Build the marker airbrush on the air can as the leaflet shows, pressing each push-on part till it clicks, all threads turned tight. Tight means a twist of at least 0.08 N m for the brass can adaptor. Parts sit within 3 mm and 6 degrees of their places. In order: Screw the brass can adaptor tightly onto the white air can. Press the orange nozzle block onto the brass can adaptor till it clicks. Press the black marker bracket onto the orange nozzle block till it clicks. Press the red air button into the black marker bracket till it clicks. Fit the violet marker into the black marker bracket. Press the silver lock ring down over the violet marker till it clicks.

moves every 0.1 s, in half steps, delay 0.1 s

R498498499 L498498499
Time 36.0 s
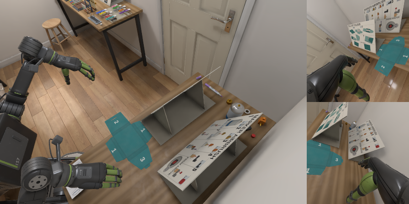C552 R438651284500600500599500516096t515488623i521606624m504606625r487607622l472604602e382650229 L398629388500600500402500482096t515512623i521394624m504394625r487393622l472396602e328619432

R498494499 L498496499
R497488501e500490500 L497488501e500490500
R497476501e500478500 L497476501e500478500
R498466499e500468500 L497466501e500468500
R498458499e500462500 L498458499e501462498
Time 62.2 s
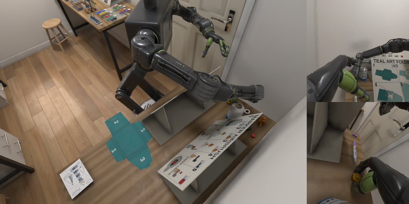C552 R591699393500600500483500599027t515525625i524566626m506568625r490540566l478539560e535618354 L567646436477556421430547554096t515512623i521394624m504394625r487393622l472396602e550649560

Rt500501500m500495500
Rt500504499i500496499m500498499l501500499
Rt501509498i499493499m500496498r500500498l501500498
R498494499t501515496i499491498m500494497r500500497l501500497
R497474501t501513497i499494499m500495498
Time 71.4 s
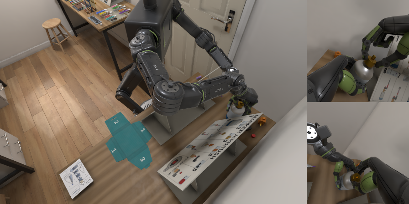C552 R588666366499600502600500502022t515527624i524564625m506565625r490543556l478542551e499598330 L588687367447542426418500558059t515489624i521416625m504415625r487415622l472420609e563653485

R500500500497590501500
R498500499497598501500
R496500499499600502500e574500536
R496500499499600502500
R496500499499600502500
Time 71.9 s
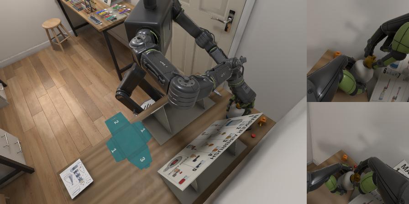C552 R588666366501600502567501426023t515527624i524564625m506565625r490543556l478542551e513599336 L588687367447542426418500558059t515489624i521416625m504415625r487415622l472420609e563653485

R494500501499600502500e572510551
R494500501499600502500
R493500503499600502500e561496556
R493500503501598503500e558468561
R495500504501582503500t501514497i500495499e543468552
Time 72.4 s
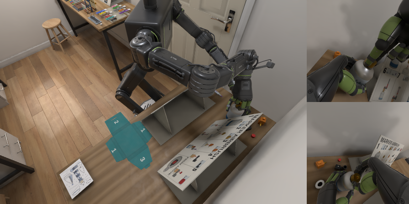C552 R587667366502600500479501402023t515527624i524563625m506565625r490543556l478542551e531600349 L588687367447542426419500558059t515490624i521416625m504415625r488415622l472420609e564654486

R496498502499546502500
hold
hold
hold
Rt500509498i499497499m500497498
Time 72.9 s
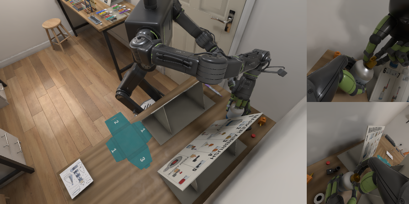C552 R587666366501600499444500417023t515527624i525563625m506565625r490543556l478542551e536596356 L588687367447542426419500558059t515490624i521417625m504415625r488415622l472420609e564654486

Rt500501500i500499500m500499500
Rt500498500i500502500m500502500
Rt500497500i500504500m500504500
Rt500494500i500510500m500508500r500499501l500499501
Rt499495499m500507500r500499502l500500503
Rt499496499i499506500r500498506l501498505 Lt501479497i499511499r501503499
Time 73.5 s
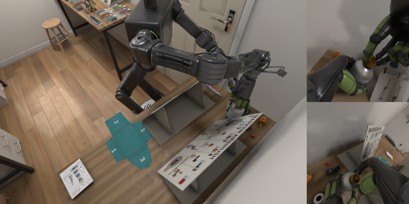C552 R587667366501600499444500417033t516521625i525568625m506569625r490543556l478542551e536596356 L588687368448542426418500558059t515490624i521417625m504415625r487416622l472420609e564654486

Rt500499500r500499504l500499503
Rt500502500r500499507l501498505
Rr500499505
R501498503500484500500t500502500r500499503
R501498503500446500500r500500501l500500501e484482485
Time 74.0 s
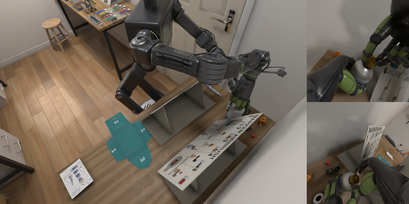C552 R587667366501600500444500417040t515519624i524574625m506573625r490540564l479539558e536596356 L589687368448542426418500558059t515490624i521417625m504415625r488415621l472420609e564654486

R500496500501414498500r500500501l500500501
R500496500501402498500e457476460
R499496502500402500500
R501496503500402500500e445484457
R501498503500402500500
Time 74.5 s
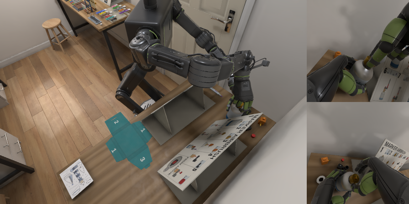C552 R587667365501600501515501401039t515520624i524574625m506574625r490540566l479539560e527590347 L589687368448542426418500558059t515490624i521416625m504415625r488415621l472420609e564654486

R501496503500402500500
R501496503501402498500
R499498504501402498500
R499498504501406498500
R501496503501418498500
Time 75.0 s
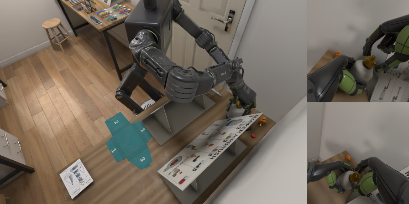C552 R588667366499600501593501463039t515520624i524574625m506574625r490540566l479539560e504592333 L589687368448542426418500558059t515490624i521416625m504415625r488415621l472420609e564654486

R499496502500428500500
R499496502500432500500
R501498503501438498500
R502496501501440498500e494524494
R501496503500438500500e502548494
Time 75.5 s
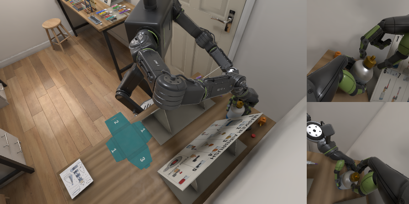C552 R588667366499600501597501522039t515520624i524574625m506574625r490540566l479539560e500593331 L589687368448542426418500558059t515490624i521416625m504415625r488415621l472420609e564654486

R498498506500434500500e509562497
R497498505501432498500e516564501 Lt502479498r500503500
R497498505501424498500t500505500i500496500m500495500
R497498505500412500500
R498496506500422500500i500496500m500495500
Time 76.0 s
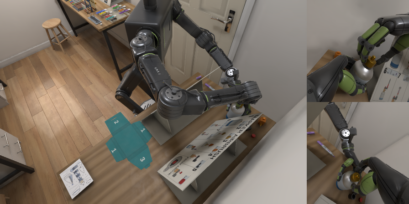C552 R588667366499600500565501576037t515521624i524573625m506573625r490540566l479539560e503606331 L589687368448542426418500558059t515490624i521416625m504415625r488415621l472420609e564654486

R499498504500458500500t500504500i500496500m500495500
Ri500496500m500495500
R496498502t500499500i500496500m500495500
R496498502500520500500i500496500m499500500
R498498499500558500500i500496500m500501500
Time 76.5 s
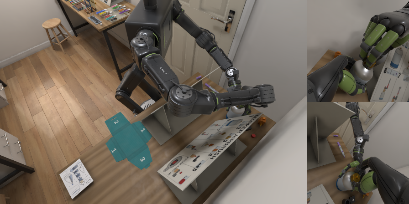C552 R588667367499600500534500594026t515525624i524566625m506565626r490540566l479539560e510609334 L588687368448542426418500558059t516490624i521417625m504415625r488416621l472420609e564654486

R498498499497582501500i500495500e446476477
R500496500498582499500t500504499i500499499m500497499
R500496500501574498500t500509498i499497498m500494498r500500498l500500498e472466491
R499498502500568500500t501514497i499496498m500492497r500500497l501500497
R499498502500566500500i499494498 Lt499479497i499513499m501507499
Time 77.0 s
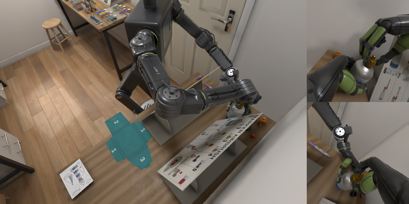C552 R588667366499600501584501554024t515525624i524563625m506565625r490540566l479539559e499603330 L588687367448542426418500558059t517489624i521416625m504415625r488416621l472420609e564654486

R499498502500566500500r500500497l501501497
R498498499500568500500r500500497
R498498499500572500500l500500498e516492505
R498498499498576499500r500500497l500500498
R499498502497584501500
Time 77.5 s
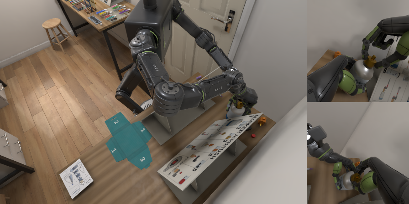C552 R588667366499600502600501493023t515526624i524563625m507565625r490540561l479540555e499599330 L588687367447542426418500558059t516489624i520416625m504415625r488416621l472420609e564654486

R499498502499594502500r500501497l500501498e565496528
R497498501500600500500
R496498499498600499500
R496498499499600502500t500512497r499501498l500501498e576506545
R496498499499600502500
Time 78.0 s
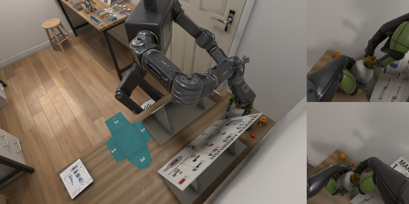C552 R588667366501600502559501419023t516526624i524563625m507565625r490541558l479541552e516599338 L588687368447542426419500558059t516490624i520416625m504415625r488416621l472420609e564654486

R496498502497598501500e565514550
R495500504499598502500r500502499e561502554 Lt499479497i500512499
R493500503499598502500e557478559
R494498501499594502500e548472555
R497498501498560499500
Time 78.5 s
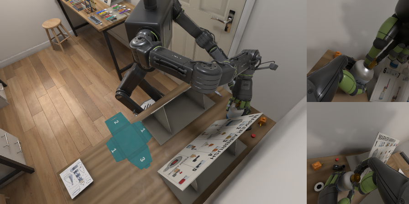C552 R587667366501600501469501405023t515526624i524563624m507564625r490543556l478541551e533598352 L588687368447542426418500558059t515490624i521417625m505415625r488416621l472420609e564654486

R497498501498522499500
hold
hold
Rt500510497i499496499m499495498
Rt500504500i500499500m500498500 Lt501478497i500511499
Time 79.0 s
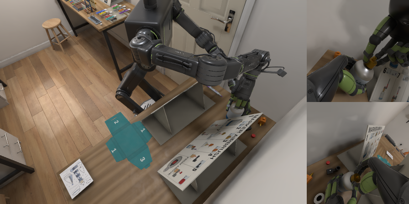C552 R587667366501600499444500417023t515526624i524563624m507564625r490543556l478541551e536597356 L588686368448542426418500558059t515490624i521417625m505415625r488416621l472420609e563653486

Rt500499500i500501500m500501500
Rt500497500i500503500m500503500
Rt500496500i500505500m500505500
Rt499495500i500508500m500508500r500499502l501498502
Rt499496500i500507501r500498506l500498505
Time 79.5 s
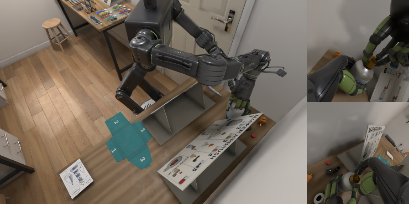C552 R587667366501600499444500417032t516520624i524567625m506568625r490543556l478541551e536597356 L589687368448542426418500558059t515490624i521417625m505415625r488416621l472420609e564653486

Rt499497500i500505501m500504500r500498504l500499504
Rt499499500r500497504l500501504
Rt500502500i500501500r500498504l501500504
R499496502500496500500l501499504
R499496502500462500500e489484491
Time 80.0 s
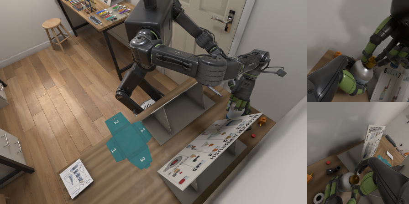C552 R587667366501600500445500417040t515518624i524573625m507573625r490539563l479540558e536597355 L589687368448542426418500558059t515490624i521417625m505415625r488416621l472420609e564653486

R500496500500424500500r500501501
R500496500500406500500i500501500r500501501
R499498502500402500500r500501501e452482457
R501498503500402500500r500501501 Lt502478497
R501496503500402500500e436490451
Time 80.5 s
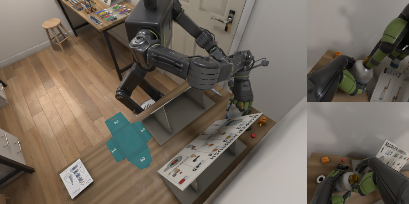C552 R587667365501600501517501402040t515519624i524574625m507573625r490540565l479539559e528592348 L589687368448542426418500558059t515490624i521417625m505415625r488416621l472420609e564653486

R501496503500402500500
R499498504500402500500e428498456
R499498504501402498500
R501496503501404498500
R499496502501414498500e448500478
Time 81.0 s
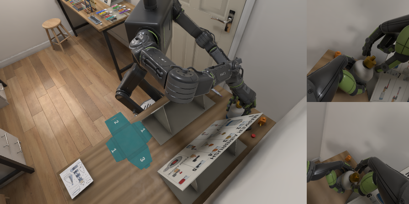C552 R587667366500600501590501456040t515519624i524574625m507573625r490540566l479539559e509591335 L588687368448542426418500558059t516490624i521417625m505415625r488416621l472420609e564654486

R501496503503424499500
R501498503502430501500
R501498503500436500500
R501496503501442498500e493522493
R501496503501444498500e497546491
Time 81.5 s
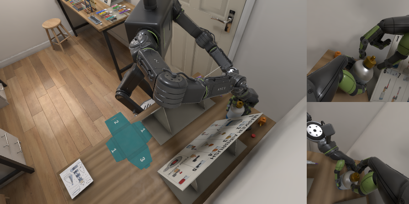C552 R588667366499600501597501523040t515519624i524574625m507573625r490540566l479539559e500591332 L588687368448542426418500558059t516490624i521417625m505415625r488416621l472420609e564654486

R498498503500440500500e498558492
R497498505500434500500e511566498
R497498505501428498500t500504500i500496500m500497500e523564505
R497498505501418498500t500505500i500495500m500496500
R498498506500410500500i500495500m500495500
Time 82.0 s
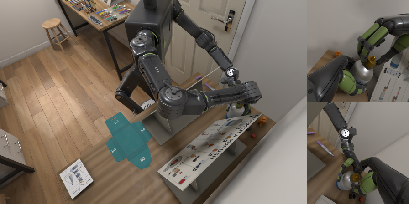C552 R587667366498600501566501575036t515521624i524572625m507572625r490540566l479539559e502605331 L588687368448542426418500558059t516490624i521417625m505415625r488416621l472420609e564654486

R499496504501436498500t500504500i500495500m500496500
R499498504500474500500t500504500i500495500m500496500
Rt500504500i500495500m500495500
R496498502498502499500t499499500i500495500
R497498501498534499500t500501500i499499500m499500500
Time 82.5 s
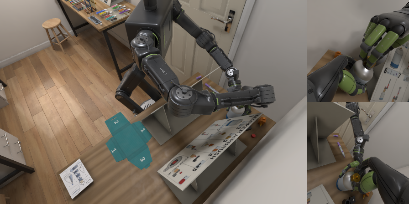C552 R588667367498600500534500594025t515525625i524565626m507566625r490540566l479539559e510610334 L589687368448542426418500558059t516490624i521417625m505415625r488416621l472420609e564654486

R498498499497574501500t500508498i499497499m500498499r500500499
R498498499500584500500t502514497i499496498m500496498r500500497l500500498e449474479
R500498500501578498500t502516496i499493498m500493497l501500497
R502498501498572499500t501514497r500500497
R499498502500568500500i499492498r500500497l501501497
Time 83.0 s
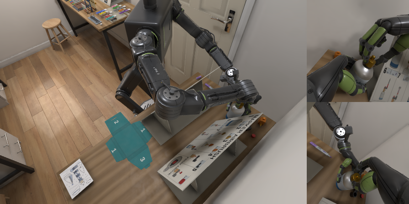C552 R588667366499600501583501555023t516527624i524565625m506566625r490540563l479539557e500605330 L588687368447542426418500558059t516490624i521416625m504415625r488416621l472420609e564654486

R499498502500568500500r500500497e496476499
R498498499500568500500r500500497l500500498
R497498501500570500500t501514496i498492498r500500497l500500498
R498498499500574500500e525498509
R500498500498582499500
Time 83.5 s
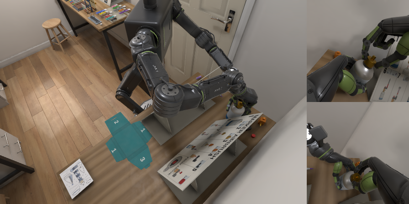C552 R588667366499600502599501486023t515527624i524564625m506566625r491540558l479540553e500600330 L588687368447542426418500558059t516490624i521416625m505415625r488416621l472420609e563653486

R500500500497590501500r499501498l500501498
R499500502500596500500e569498530
R497500501500600500500
R496498499499600502500r500502499l500501499 Lt499479497i499512499m499507499
R496500499499600502500e579504551
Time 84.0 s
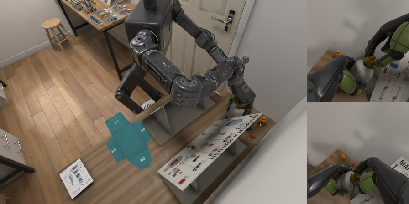C552 R587667366501600502551501414023t515527624i524564625m506565625r490541556l478541551e517601338 L588687368447542426418500558059t517490624i521416625m504415625r488416621l472420609e564654486

R496500502499600502500
R495500504499600502500e563512550
R493500503499598502500e559488555
R494500501499598502500e555458562
R496498502499580502500e539466549
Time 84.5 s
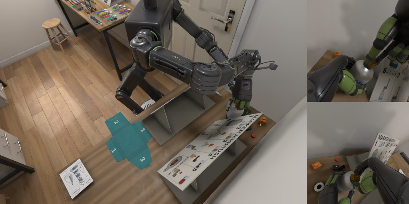C552 R587667366502600500469501405023t515527624i524564625m506565625r490543556l478542551e531600350 L588686367447542426419500558059t515490624i521417625m504415625r488416621l472420609e564653486

R496498502500540500500
R497498501500510500500
hold
hold
Rt501508498i499496499m500497499
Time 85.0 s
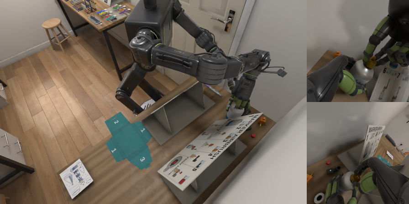C552 R587667366502600500444501417023t515527624i524564625m506565625r490543556l478542551e536596356 L588686367447542426419500558059t515490624i521417625m504415625r488416621l472420609e563653486

Rt500501500i500499500m500499500
Rt500498500i500502500m500502500
Rt500497500i500504500m500504500
Rt500494500i500511500m500508500r500499502l500499501
R497498501500500500500t500495500i500509500r500499504l500499504
Rt499496500i500505500l500499503e502496504
Rr500499506l501499505
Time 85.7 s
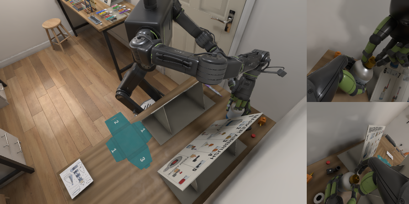C552 R587667366501600500444500417039t515519625i524573626m506572625r490542558l478541552e536596356 L588687368448542426418500558059t515490624i521417625m504415625r488416621l472420609e564653486

Rt500501500l500500503
Rt500502500r500499505l500500503
R501498503500480500500r500500502l500500502
R501498503500442500500r500500502
R500496500500412500500t500501500e467474469
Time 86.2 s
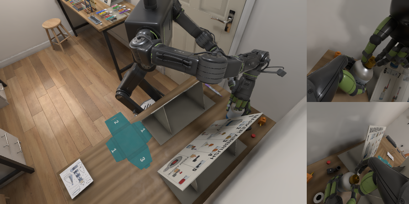C552 R587667366501600500449501414040t515519625i524574626m506573625r490540565l478540558e536595356 L589687368448542426418500558059t515490624i521417625m504415625r488416621l472420609e564654486

R500496500500402500500l501500501
R499496502500402500500
R499498502500402500500e441488452
R501498503501402498500l500499501
R502498504501402498500e429498451
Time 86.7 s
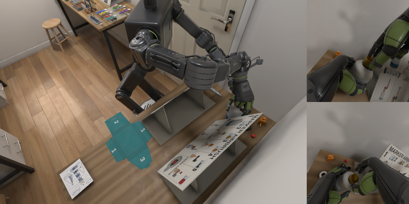C552 R587667365500600501535501406039t515520625i524574626m506573625r490541566l479540559e523589344 L588687368448542426418500558059t515490624i521417625m503415625r488416621l472420609e564654486

R499498504500402500500
R499498504500402500500e426526456
R501498503501408498500
R502496501501420498500
R501496503503428499500
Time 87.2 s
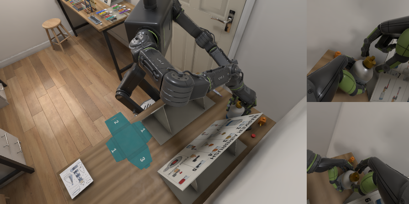C552 R588667366499600501596501472039t515520625i524574626m506573625r490541566l479539560e504593333 L588687368448542426418500558059t515490624i520417625m503415625r488416621l472420609e564654486

R501496503502434501500
R499496502501438498500
R501498503501442498500
R501498503501440498500e503546495
R499496504500436500500e503562495
